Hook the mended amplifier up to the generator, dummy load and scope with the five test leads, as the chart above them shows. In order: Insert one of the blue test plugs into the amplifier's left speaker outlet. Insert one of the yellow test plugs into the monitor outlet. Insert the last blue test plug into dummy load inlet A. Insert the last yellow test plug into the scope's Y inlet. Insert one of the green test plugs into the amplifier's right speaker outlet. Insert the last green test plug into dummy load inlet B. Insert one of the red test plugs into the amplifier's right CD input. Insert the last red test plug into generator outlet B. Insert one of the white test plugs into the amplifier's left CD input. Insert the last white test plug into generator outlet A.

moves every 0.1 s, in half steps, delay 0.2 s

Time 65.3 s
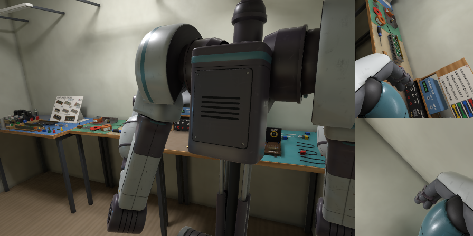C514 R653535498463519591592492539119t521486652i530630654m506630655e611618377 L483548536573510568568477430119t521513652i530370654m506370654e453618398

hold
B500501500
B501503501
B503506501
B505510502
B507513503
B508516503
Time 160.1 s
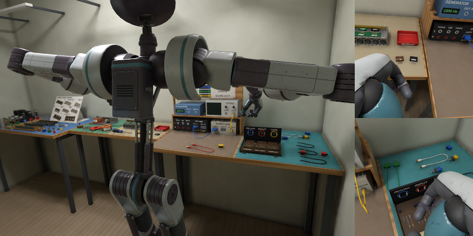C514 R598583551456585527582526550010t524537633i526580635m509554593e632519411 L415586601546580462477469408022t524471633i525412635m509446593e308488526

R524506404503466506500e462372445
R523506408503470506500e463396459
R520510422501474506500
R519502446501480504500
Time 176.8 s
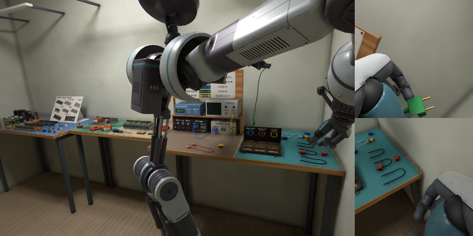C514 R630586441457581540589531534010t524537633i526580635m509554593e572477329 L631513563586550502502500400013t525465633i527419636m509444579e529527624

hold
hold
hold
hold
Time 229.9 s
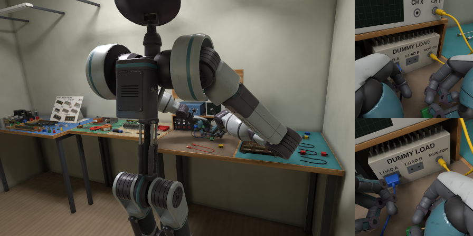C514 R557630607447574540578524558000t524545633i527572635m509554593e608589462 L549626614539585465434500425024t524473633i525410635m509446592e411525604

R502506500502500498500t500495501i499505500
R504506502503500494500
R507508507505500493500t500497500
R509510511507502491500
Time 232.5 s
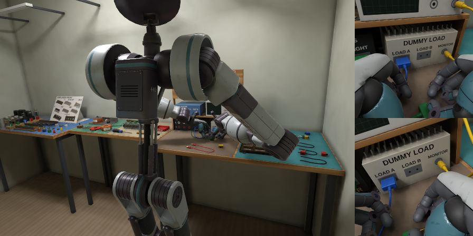C514 R560634610450575543579520557004t524541633i526576636m509554593e606590463 L550632614546585475454499411024t524473633i525410635m509446592e406545598

L517512494
L515512494
L512506497
L508504497i500501500
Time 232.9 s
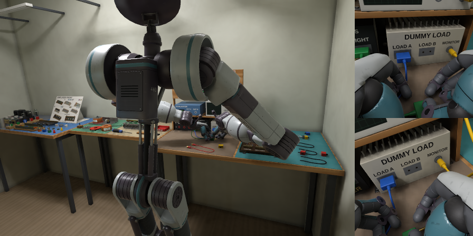C514 R560634610448575541579523557004t524540633i526576636m509554593e607590463 L553636613549585480462500408025t524473633i525410635m509446592e408552596

Rt497498502
hold
Rt498498502 L502502498500500502500
Rt498498501 Lt500500501
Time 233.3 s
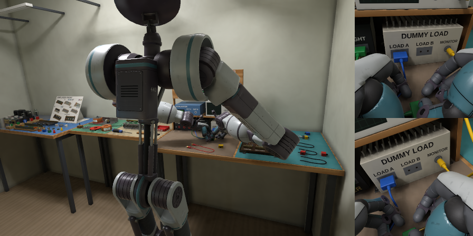C514 R560634610448575541579523557004t524541633i526576636m509554593e607590463 L554636612549585480462500408025t524473633i525410635m509446592e409553596

R498508500500500502500
Li500502500
L502502500
hold
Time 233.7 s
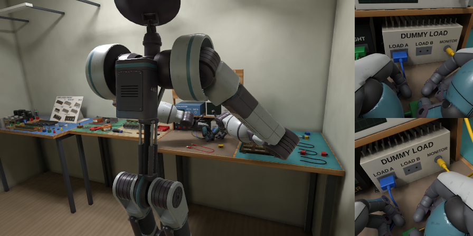C514 R560634610447574541579524557004t524541633i526576636m509554593e607590463 L554636612549585480462501408025t524473634i525410635m509446592e409553596

hold
Lt500500499
Rt498498502
hold
hold
hold
Li500500499
hold
hold
hold
Li500500501
hold
hold
Rt499499501
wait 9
Rt498500501
hold
hold
Lt500497500i500504500
Lt500495500i501505500
Lt500497500i501505500
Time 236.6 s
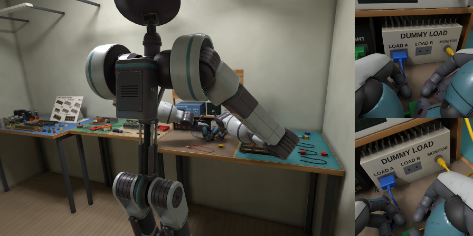C514 R560634610447574541578524557004t524541633i526576636m509554593e607590463 L555636612548585480462500408025t524474633i525410635m509446592e409553596

Lt500501500i501505500
Rt497499501 Li500505500
Li500505500
Li500505500
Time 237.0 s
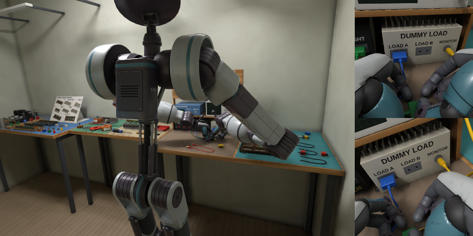C514 R560634610447574541578524557004t524541633i526576636m509554593e607590463 L554636612548585480462500408021t524472633i526416635m509446592e409553596

Li501505500
Li501506500
Li501506499
Li501506499
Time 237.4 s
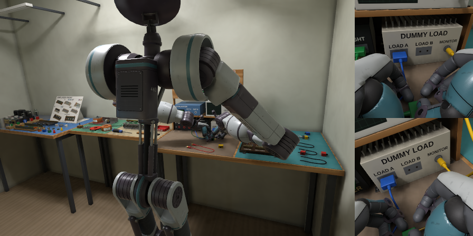C514 R560634610447574541578524557004t524541633i526576636m509554593e607590463 L555636612548585480462500408020t524473633i526420636m509446592e409553596

Lt500495499i501505498
Lt501483495i503515492m500500497
L500504500t503472490i505524485m500501496
Lt503469487i506529481
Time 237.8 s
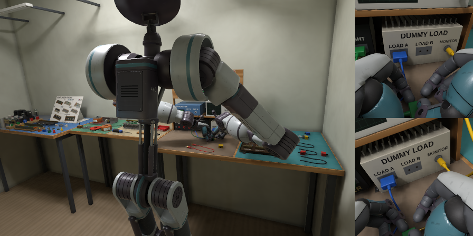C514 R560634610447574541578524557004t524541633i526576636m509554593e607590463 L555636612548585480462500408016t524472633i527424636m509446592e409553596

Lt503470486i506530481m500500496
Lt503470485i507531480m500500496
Lt503469484i507532479m500500496
Lm500500496
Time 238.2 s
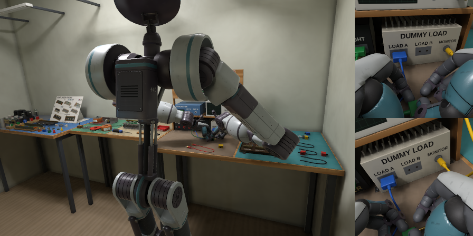C514 R560634610447574542579524557004t524541633i526576636m509554593e607590463 L554636612549585480461501408013t524468634i526422637m509446587e409553596

hold
L503506504m500500496
R502504500t498494501i500503500
R506498499t497493500i499504499
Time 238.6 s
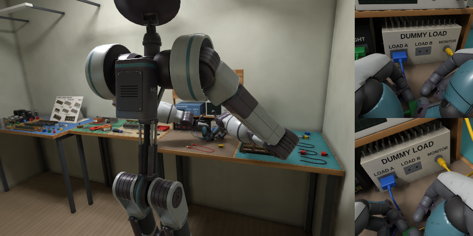C514 R560634610447574542579524557004t524541633i526576636m509554593e607590463 L554636612549585480462501408013t524468634i526422637m509446583e409553596

R511486489498500500500t498493500 Li507533478m500498498
R517468474498498500500t499496500
R520452452498494500500t502500500
R518444432496492500500t502502500e551450448
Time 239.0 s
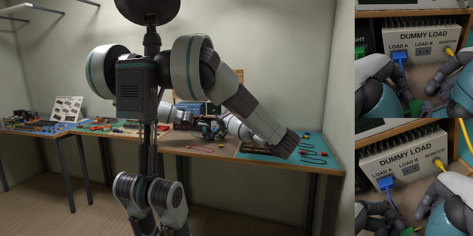C514 R561632608447575541579524557012t522535633i526580635m509554593e608589462 L555636612549585480462501408013t524467634i526422637m509445580e409553596

R518440418496490500500e556438438 L500504502
R521440412496488500500e557432430 L500500502
R525442408494488499500e556426424 L502490500498494500500
R532446407494488499500e552416422 L502480496498488500500
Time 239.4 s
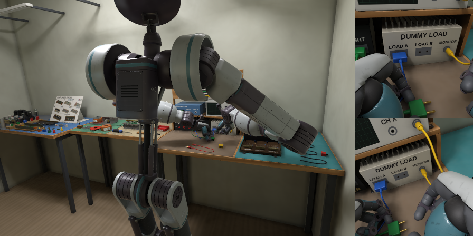C514 R566619593446576537576524561011t524536633i526580635m509554593e618580452 L555636612549585480462500408013t524467634i526422638m509445579e409553596

R538448406494488501500 L503470492498480500500
R542456404494488501500 L502470484500470500500
R550460405494488499500 L502472480500458502500e522534489
R556464406494486499500 L505472478500448502500e540538489
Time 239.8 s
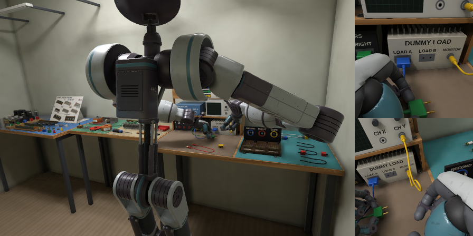C514 R572608573444577530571526566011t524536633i526580635m509554593e628562435 L555631611551585485472499404013t524467634i526422638m509445579e409554595

R560466409496488500500 L509476479500444502500e556540487
R560468409496488501500 L513480477500442502500e572544485
R562468407496488500500 L515482480502442502500e585542482
R562468407496488500500 L516486482501442504500e595540477
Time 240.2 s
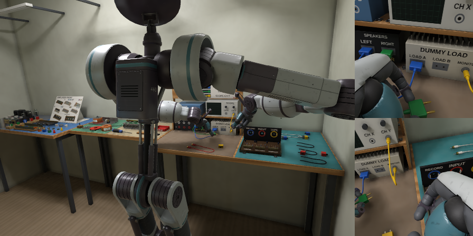C514 R584600552443579523565527571011t524536633i526580635m509554593e635537416 L556625608553585504510498400013t524467634i526421638m509445579e416561593

R562468409494488499500 L522488489500442504500e604538472
R562470409494488499500 L527494493500442504500e611536467
R561472411496490500500 L532502500500442504500e614534461
R559470415496490500500 L535504506502442502500e614528458
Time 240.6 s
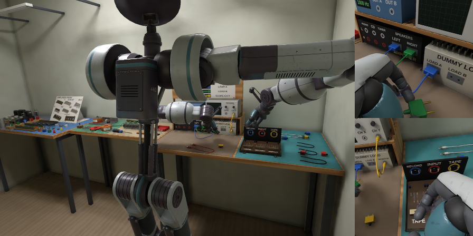C514 R596593533442580515559529575011t524536633i526580635m509554593e635505401 L560621606546585525549498413013t524467634i526421638m509445579e434570588

R549474427496492500500 L537510515502446502500e608520455
R535484448498494500500 L535520524502452502500e600514456
R522492472498496502500 L532524532500462502500e583506464
R509496489498498502500 L528526534500472502500e566500472
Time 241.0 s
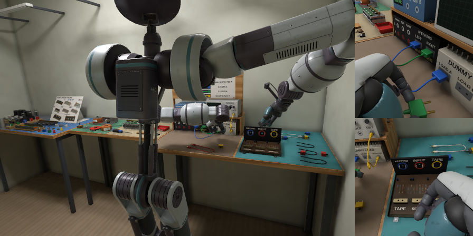C514 R607588516442581509555530578011t524536633i526580635m509554593e628477393 L566623609533585540579498439013t524467634i526421638m509445579e456576580

R502500498 L520522531500482502500
L513516522502490500500
L506510513
hold
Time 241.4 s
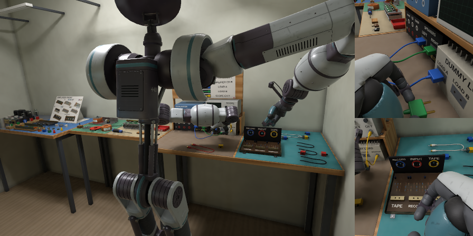C514 R609587513442581508553531579011t524536633i526580635m509554593e626474391 L571628615523586545589499455013t524467634i526421638m509445579e471576573

L500500500500500500500
hold
hold
hold
hold
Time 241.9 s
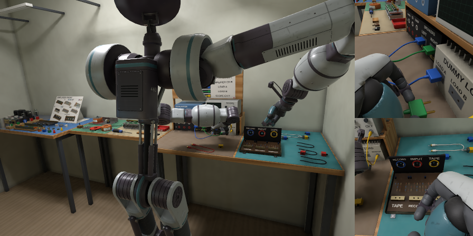C514 R609587513442581508553531579011t524536633i526580635m509554593e626474391 L572628616523586546590499456013t524467634i526421638m509445579e473576572

L500502500
hold
hold
R500500500
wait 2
L503498504500498500500
L507496511502496500500
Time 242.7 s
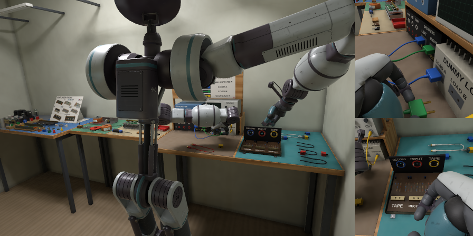C514 R609587513442581508553531579011t524536633i526580635m509554593e626474391 L572629616523586546590499456013t524467634i526421638m509445579e473576572

L511494522504494502500
L516492530506494503500
L516492532506494503500e530468506
L513496526e525462513
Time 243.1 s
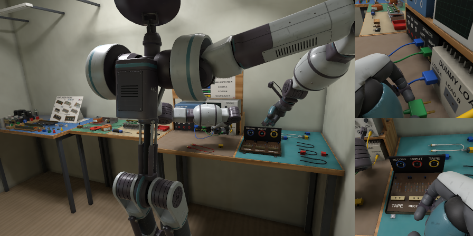C514 R609587513442581508553531579011t524536633i526580635m509554593e626474391 L573628620521585548591501459013t524467634i526421638m509445579e475575572

L510496519502498500500e517472510
L506498515
L503500510
L503498506
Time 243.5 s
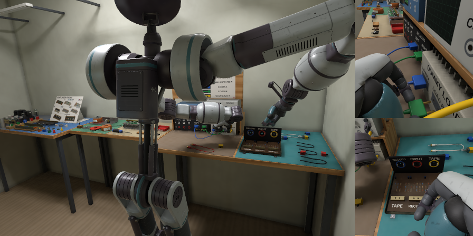C514 R609587513442581508553531579011t524536633i526580635m509554593e626474391 L576627625519584551592503461013t524467634i526421638m509445579e481569573

L501500504
L502500502
hold
hold
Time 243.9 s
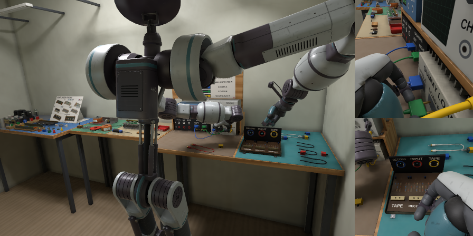C514 R609587513442581508553531579011t524536633i526580635m509554593e626474391 L576627627519584551592503461013t524467634i526421638m509445579e482568573

hold
L502500502
L503502506
L505500511
L505500511
L506500513
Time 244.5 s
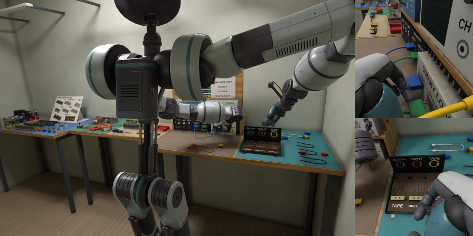C514 R609587513442581508553531579011t524536633i526580635m509554593e626474391 L577627628519584551592503461013t524467634i526421638m509445579e482568573

L508502515
L508502517
L508502519
L502502502500500500500
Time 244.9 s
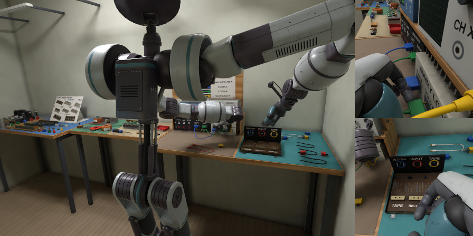C514 R609587513442581508554531579011t524536633i526580635m509554593e626474391 L577626629518584551593503462013t524467634i526421638m509445579e484567572

hold
L500504502498504500500
hold
hold
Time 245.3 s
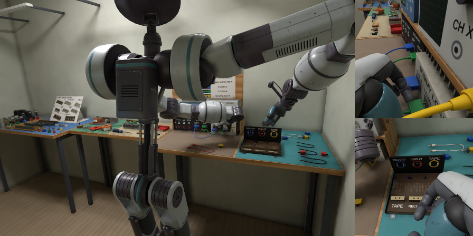C514 R609587513442581508553531579011t524536633i526580635m509554593e626474391 L577626629517584552593503463013t524467634i526421638m509445579e485567572

hold
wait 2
L501502504
L503502508
L504502513
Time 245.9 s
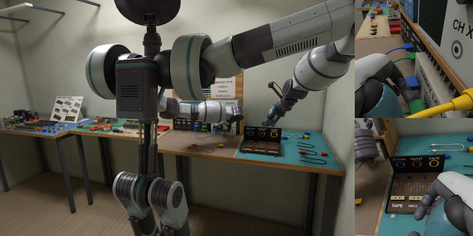C514 R609587513442581508553531579011t524536633i526580635m509554593e626474391 L577626629518584551592503462013t525467635i526421638m509445579e484567572

L506502517
L506502519
L507502521
L509502525
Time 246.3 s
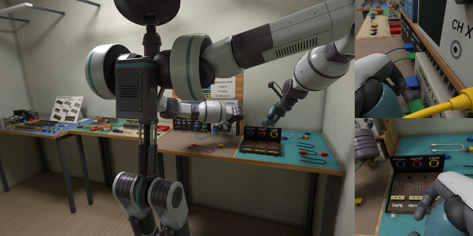C514 R609587513442581508554531579011t524536633i526580635m509554593e626474391 L578626629518584551593503463013t524467635i526421638m509445579e485567572

L511504528
L501504504500500500500
L500504504498502498500
hold
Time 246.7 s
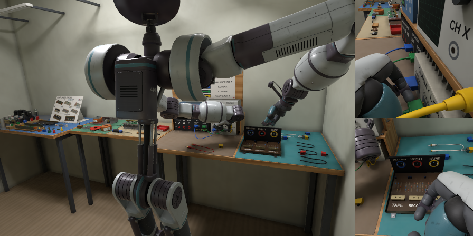C514 R608587512442581508554530579011t524536633i526580635m509554593e626474391 L578626629517584552593504464013t523466634i526421638m509445579e486567571

L501504506498504500500
hold
hold
L499502506498506498500t503473486i507532480
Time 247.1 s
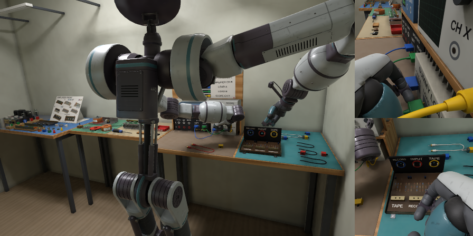C514 R609587513442581508553531579011t524536633i526580635m509554593e626474391 L578626629517584552593504464013t524466635i526421638m509445579e486567571

Lt501487495i503516493
L500504504t499500500i500500501
L499504506498502498500t500501500i500499500
hold
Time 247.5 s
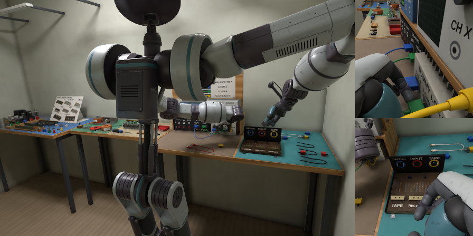C514 R609587513442581508553531579011t524536633i526580635m509554593e626474391 L578626629518584552593504462013t524467635i526421638m509445579e485568572

L500504504t500501499i500499499
L496504500t500502499i500498499
L493504495t500506500i500494499m500501502
L489504489t500507500i499491498m500501507
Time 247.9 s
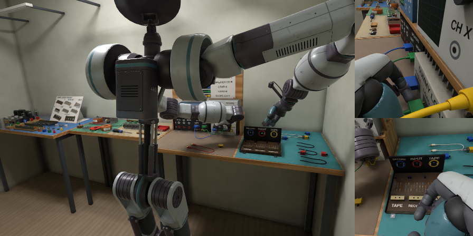C514 R609587513442581508553531579011t524536633i526580635m509554593e626474391 L578626629518584551593503462016t524468635i525420638m509445579e484568572

L488506484t499506499i499491498m500500507
L492508487t499503498i499497498m500500508
L497508494t499500498i500502499m500500507
Lt499498499m499500506
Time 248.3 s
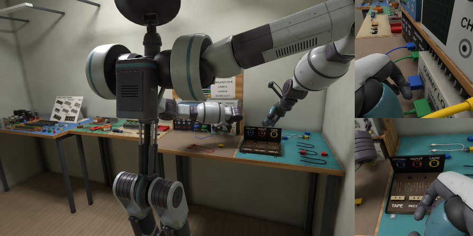C514 R609587513442581508553531579011t524536633i526580635m509554593e626474391 L576627627519584551592503462025t525475634i525412636m509446585e482570572

L500504498t499496499
Lt498495500i500501500
Lt499495500m500500501
hold
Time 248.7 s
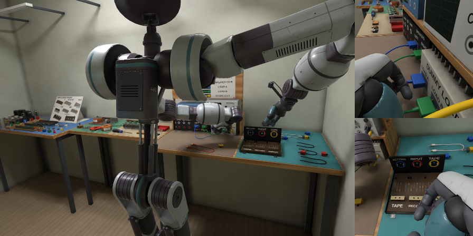C514 R609587513442581508553531579011t524536633i526580635m509554593e626474391 L576628626519584551592502462023t525473632i525414635m508445592e481570572

Lt500499500i500502500
Lt500497501i500505501
L502500502
Lt501497500i501505500
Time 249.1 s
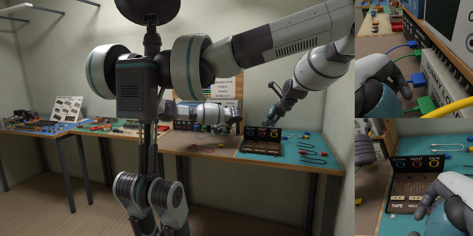C514 R609587513442581508553531579011t524536633i526580635m509554593e626474391 L575629626519584551592502462018t524469632i525414635m508446593e481571572

Lt501497500i501506500
Li501506500
L500500502t500498500i501505500
L501500506t500497500i501506500
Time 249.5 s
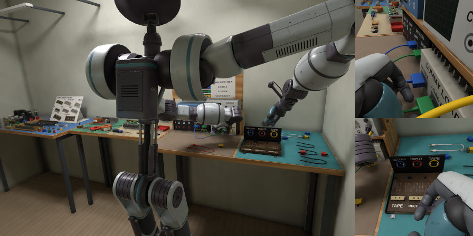C514 R609587513442581508553531579011t524536633i526580635m509554593e626474391 L576628626519584551592502462012t524465633i526420636m508446593e481570572

L505500509i500506500
L507500511t501497500i500501499
L508500515t502496501
L508502517
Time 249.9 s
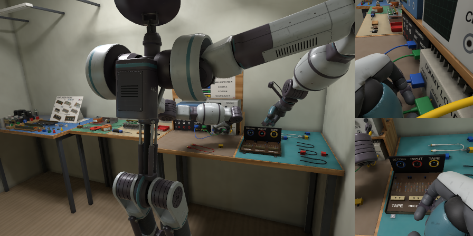C514 R609587513442581508553531579011t524536633i526580635m509554593e626474391 L576628627519584551592503462006t523462633i527426637m508446593e482570572

L510500519t503496501e510486503
L509502521t504501501i500501500
L509502523t505497499i501507497m500500499
Lt507491497i502514494m500501496
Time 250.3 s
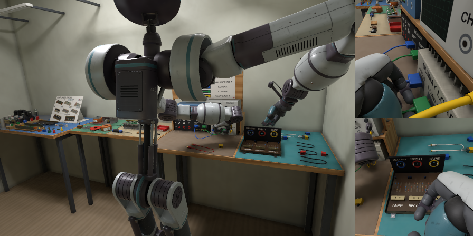C514 R609587513442581508554531579011t524536633i526580635m509554593e626474391 L577628628519584551592502461004t519459632i526423636m508445593e483569572

Lt509485494i504519490
Lm500500496
Lm500500496
Li503517491m500500496
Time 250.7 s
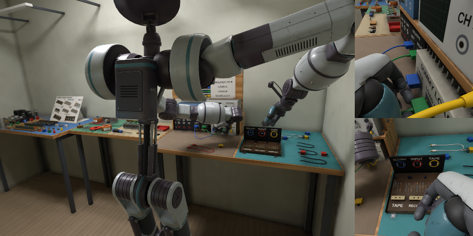C514 R608587513442581508554531579011t524536633i526580635m509554593e626474391 L577628629519584551592502461002t517458630i526424636m508446590e483569572

L509500521m500500496
L511500524t508487496m500500496
L511502526
Lm501500496
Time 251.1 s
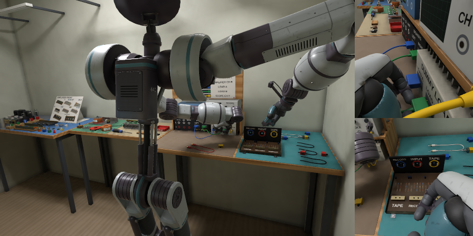C514 R609587513442581508554531579011t524536633i526580635m509554593e626474391 L577628629518584551593503463001t517457630i526424635m508446585e484569571

hold
hold
Lm500499498
hold
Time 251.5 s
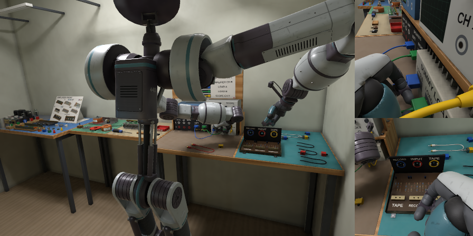C514 R608586512442581508554530579011t524536633i526580635m509554593e626474391 L577628629518584552593503463001t517457630i526424635m509446580e484569571

L511502528
L512502530
L514502532
L514502534
hold
